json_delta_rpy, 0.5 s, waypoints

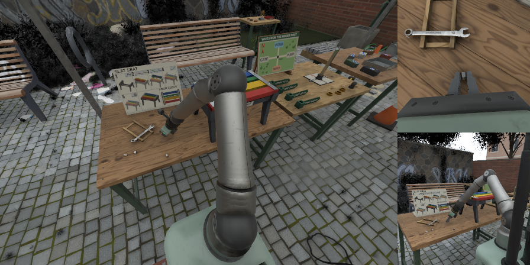R 625 96 24, 41 34 -85, 63 -78 0, 14. Camera 5 121 684, 62 -25 -75, -37 -93 0

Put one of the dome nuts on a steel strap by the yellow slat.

{"arm": {"position": {"x": -0.3, "y": -0.1, "z": 122.5}, "rotation": {"roll": -0.1, "pitch": 0.0, "yaw": 0.0}, "grip": 0.00}}
